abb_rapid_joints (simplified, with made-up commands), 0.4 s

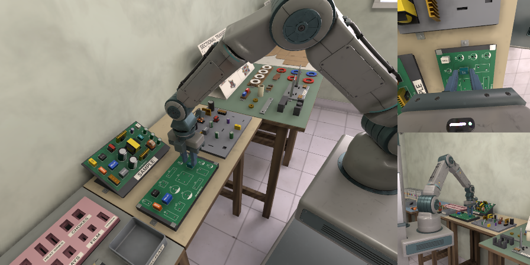R joints -44 41 -18 98 17 43 96, 520 278 852, 0 0 -100, -98 -22 0, 27. Torso joints 492. Base. Camera 99 608 1398, 57 -53 -63, -73 -68 -9
MoveAbsJ [-43.9,41.3,-17.8,97.8,16.9,43.4,95.5], v10, fine, tool0;
g_MoveTo 26.7;
Set_torso [492.3];
Set_base [0.0,0.0,0.0];

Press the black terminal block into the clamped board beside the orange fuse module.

MoveAbsJ [-42.2,39.0,-20.6,97.9,13.6,46.6,93.8], v150, fine, tool0;
g_MoveTo 49.7;
